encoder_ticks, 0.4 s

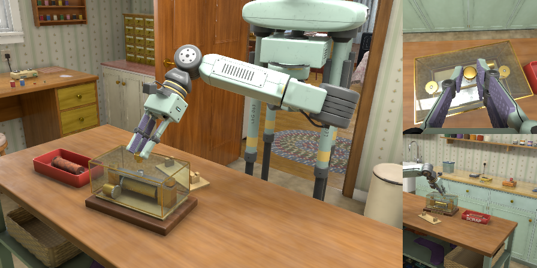R joints -36 99 73 116 -67 -84 114, 770 -203 993, 65 -17 -75, -25 -97 0, 23. Torso joints 614. Base. Camera 1394 254 1331, -84 -41 -36, -44 90 2
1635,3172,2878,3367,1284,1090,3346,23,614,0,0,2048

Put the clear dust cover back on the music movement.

1631,3162,2888,3377,1297,1095,3340,12,614,0,0,2048
